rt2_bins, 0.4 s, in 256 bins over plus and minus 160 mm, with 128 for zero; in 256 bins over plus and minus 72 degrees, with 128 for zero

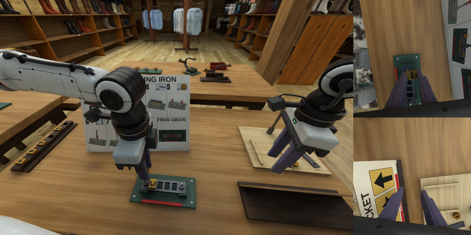R 450 -189 98, 0 0 -100, 100 -5 0, 45. L 309 172 87, 1 1 -100, 96 28 1, 26. Base. Head 18 39. Camera 152 26 443, 74 24 -63, 31 -95 0

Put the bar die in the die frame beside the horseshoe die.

0 128 128 128 128 128 128 164 124 99 114 127 128 124 219 128 128 128 128 128
